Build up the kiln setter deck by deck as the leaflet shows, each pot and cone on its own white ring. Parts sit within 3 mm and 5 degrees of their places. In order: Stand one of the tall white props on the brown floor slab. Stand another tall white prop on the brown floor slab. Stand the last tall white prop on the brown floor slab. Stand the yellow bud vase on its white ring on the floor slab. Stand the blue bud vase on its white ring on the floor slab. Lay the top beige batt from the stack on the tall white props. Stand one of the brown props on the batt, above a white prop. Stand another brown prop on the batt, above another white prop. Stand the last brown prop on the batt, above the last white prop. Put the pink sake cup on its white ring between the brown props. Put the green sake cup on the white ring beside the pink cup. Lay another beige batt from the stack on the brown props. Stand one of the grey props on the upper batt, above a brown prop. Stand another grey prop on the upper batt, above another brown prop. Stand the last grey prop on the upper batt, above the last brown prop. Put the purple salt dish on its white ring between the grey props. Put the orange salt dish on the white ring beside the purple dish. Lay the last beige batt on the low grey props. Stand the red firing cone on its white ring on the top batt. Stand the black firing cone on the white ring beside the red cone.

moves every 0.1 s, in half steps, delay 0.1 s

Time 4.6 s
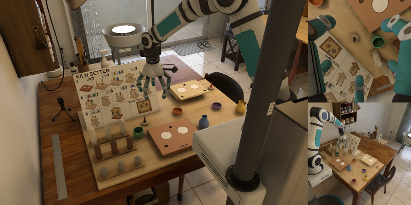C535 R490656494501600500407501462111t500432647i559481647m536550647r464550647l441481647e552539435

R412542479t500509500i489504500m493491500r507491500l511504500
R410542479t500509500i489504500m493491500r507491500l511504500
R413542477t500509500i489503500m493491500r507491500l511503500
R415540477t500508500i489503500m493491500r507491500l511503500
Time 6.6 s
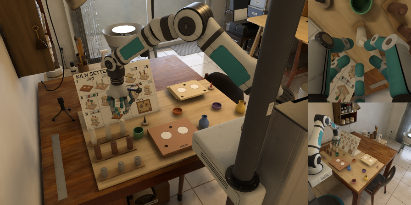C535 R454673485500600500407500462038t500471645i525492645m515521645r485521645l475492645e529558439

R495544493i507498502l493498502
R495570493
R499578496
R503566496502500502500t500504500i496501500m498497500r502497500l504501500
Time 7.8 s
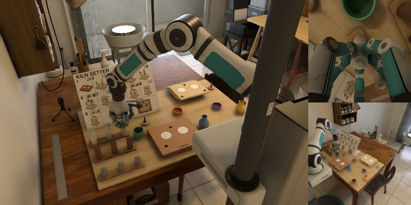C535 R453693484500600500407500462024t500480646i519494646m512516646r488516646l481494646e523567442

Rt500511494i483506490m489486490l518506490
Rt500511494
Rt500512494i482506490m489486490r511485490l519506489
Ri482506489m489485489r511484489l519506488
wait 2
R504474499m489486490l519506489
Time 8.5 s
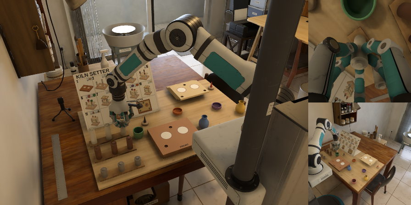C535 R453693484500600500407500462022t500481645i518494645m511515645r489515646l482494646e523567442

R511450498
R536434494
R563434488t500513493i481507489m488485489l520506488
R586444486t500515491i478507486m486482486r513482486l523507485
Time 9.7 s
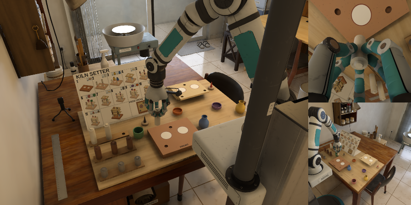C535 R503673476499600501407499462021t500481645i518494645m511515645r489515645l482494646e556536430

R607496482
R606500484
R604502483
R602506483
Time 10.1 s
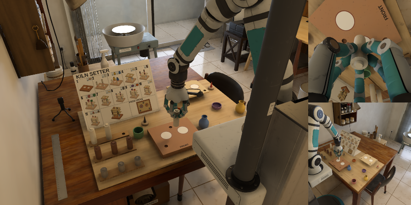C535 R525673473499600500407499462021t500481645i518494645m511515645r489515645l482494646e567531425

R598508484
R579512487
R557514489
R529510495
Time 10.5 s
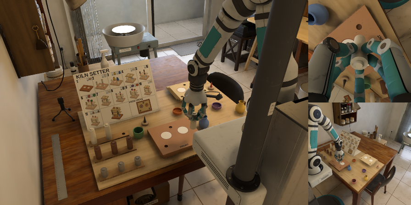C535 R542676470499600500407499462021t500481645i518494645m511515645r489515645l482494646e574529422

hold
hold
hold
R500526498500500498500
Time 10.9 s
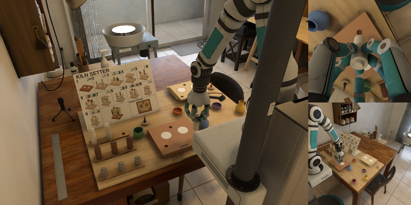C535 R543676470500600500407500462021t500481645i518494645m511515645r489515645l482494646e574529422

R500552498503500496500
R500552500
R502536500
R502524498
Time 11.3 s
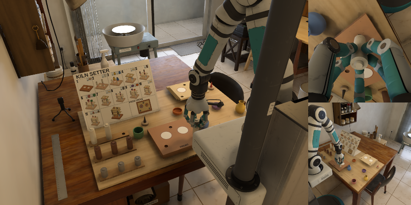C535 R542686470501600501407502462021t500481645i518494645m511515645r489515645l482494646e567533431

R502518498500500500500
R502510500
hold
hold
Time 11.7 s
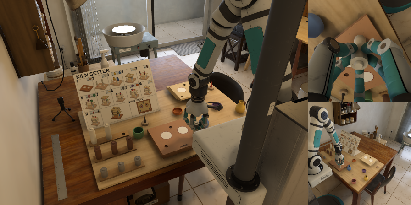C535 R542689470502600501407502462021t500481645i517494645m511514645r489515645l482494646e566534434

Rt500514493i480507488m488484489r512483488l522506487
R504500499t500505498i493502497m496494497r504494497l508502497
Rt500499500i500499500m500501500r499500500l499500500
R502500498
Rt500499499i500500499m500500499r500500499
Ri501500499m500500499r500500499l500500499
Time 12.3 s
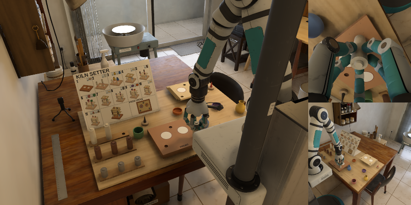C535 R542689470502600501407502462026t500478645i519493646m512516645r487516646l480493646e566534433

Rt500498500i503499500m502502500r499502500l498499500
Rt500494500i506498500m504506500r496505500l494498500
Rt500493501i506498501m504506501r496506501l493498500
Rt500496501l496499500
Rr499502501
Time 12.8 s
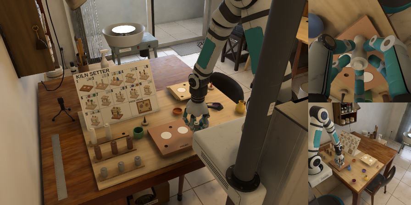C535 R542689470502600501407502462038t500472646i525492646m516521646r484521646l474492646e566534433

hold
R502494500t500498500i503499500m502502500r499502500l497499500
R502468500t500497500i504499500m502503500r498503500
R498440500
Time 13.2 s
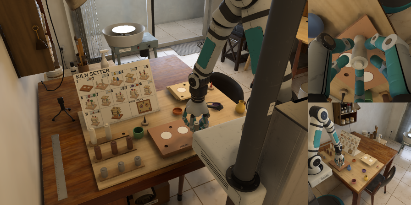C535 R542686470502600501407502462043t500470646i528491646m518524646r483524646l472491646e567533431

R471426501
R441430502500502500500
R414448505
R399468507498502500500
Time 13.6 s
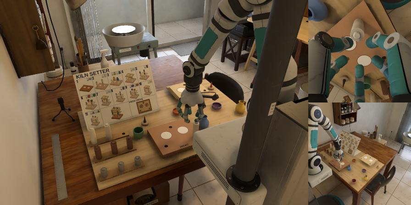C535 R531673471502600502407502463046t500469646i530490646m518525646r482525647l471490646e570529422

R393482508498502502500
R393488508500504502500
R395492506500504502500
R393496506
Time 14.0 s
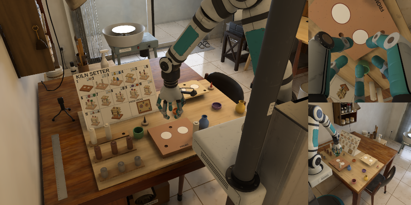C535 R507670472502600501406502465046t500469646i530490646m518525646r482525647l471490646e559533426

R393500506500502502500
R393502506500504502500
R395502506
R395504506499504504500
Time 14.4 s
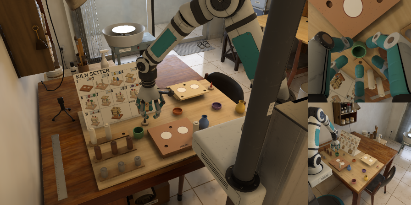C535 R484670474502600501406502467046t500469646i530490646m518525646r482525647l471490646e546540430

R395506506
R393506506500502502500
R393506506500502502500
R395508506500504502500
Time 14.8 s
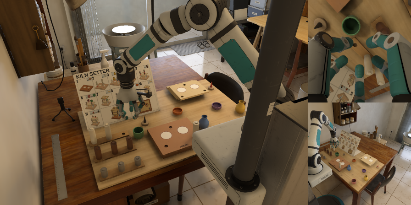C535 R461672475501600500405501469046t500469646i530490646m518525646r482525647l471490646e533551433

R397510507
R402510505500502502500
R418508504
R441506502
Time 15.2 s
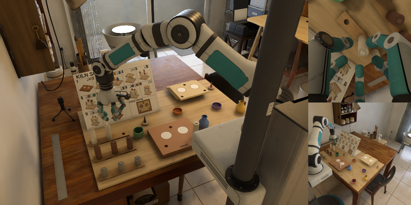C535 R440675477502600500404501471046t500469646i530490646m518525646r481525647l471490646e521566436

R469502501
hold
hold
hold
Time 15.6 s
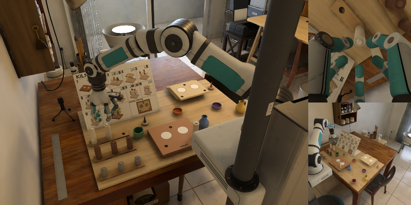C535 R435675477501600500404501471046t500469646i530490646m518525646r481525647l471490646e518569436

R504528499500500502500
R504558499
R504572499500500502500
R502564498502500502500t500501500i499500500r501499500
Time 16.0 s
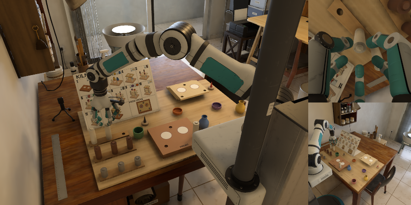C535 R436685477500600499404500471046t500469646i530490646m518525646r481525647l471490646e516573437

R504548499t500505500i496502500m497497500r503496500l504501500
R504530499t500508500i493503500m495494500r505493500l507502500
R502512498t500510500i490503500m494491500r506491500l510503500
R502502498t500503499i496501499m498497499r503496498l503501499
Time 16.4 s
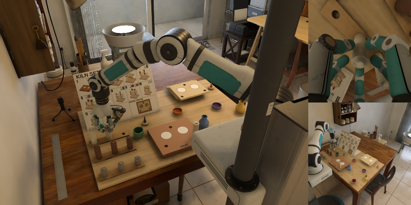C535 R436693477500600500404500471032t500477647i524492647m514520646r486519647l477492646e515577438

Rt500512494i483505492m490486492r511485491l516506492
Rt500502500i499501500m499499500r501498500l501501500
Rt500498501i502499501m502502501r499502501l497499501
Rt500509495i487504492m492489493r509488492l512504493
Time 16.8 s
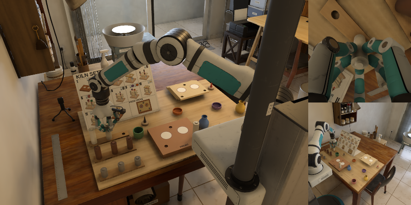C535 R436693477499600500404500471026t500479646i520493646m513517646r488517646l480494645e515577438

Rt500520487i472509480m483476480r518476479l527509481
Rt500526482i466511473m479472473r521471472l533511474
Rm480473475r520472473
Rt500524484i468511475r520472474l532510475
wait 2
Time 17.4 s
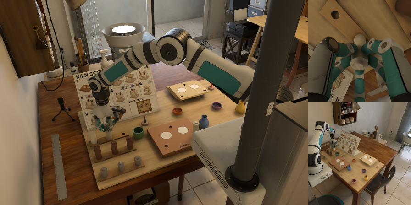C535 R436693477499600500404500471021t500481644i517494644m511515644r489515644l482494644e515577438

R504474499
R510450500
R536434504
R563434509
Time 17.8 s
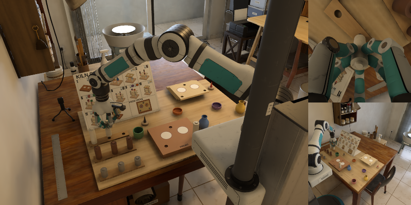C535 R439685477499600500404499471021t500481644i517494644m511515644r489515644l482494644e518570437

R583444512
R595460512
R601474513
R603482516
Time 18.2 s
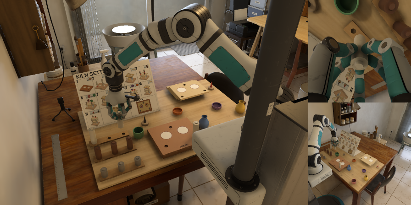C535 R457676480499600500404499471021t500481644i517494644m511515644r489515644l482494644e530555437

R603488516
R603490514
R603494514
R605496514
